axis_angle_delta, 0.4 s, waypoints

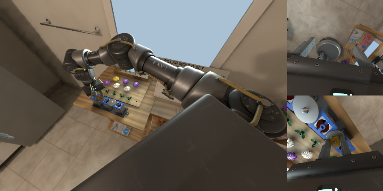R 594 0 116, 0 0 -100, -12 99 0, 27. L 481 441 202, 0 0 -100, 68 -74 0, 110. Base. Head -34 54. Camera 111 -40 650, 49 -33 -81, -56 -83 0

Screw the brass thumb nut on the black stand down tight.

right position: 0.0 -0.1 0.0; rotation: -0.11 0.00 0.99 0.5; gripper: 4.2
left position: 0.0 0.0 0.0
base: 0.0 0.0 0.0
